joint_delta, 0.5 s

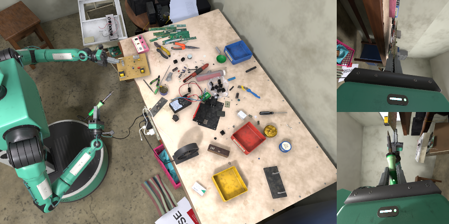R joints -18 17 -26 115 -56 39 -32, 369 11 693, 38 87 31, 29 20 -94, 21. L joints 2 44 -17 117 -102 14 52, 586 220 770, 78 -63 -3, -1 -6 100, 2. Torso joints 455. Base. Camera 462 -754 1997, 19 39 -90, 91 -42 1

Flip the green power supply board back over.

R589644470599424493617479 L730570478585330849591498 B500500500
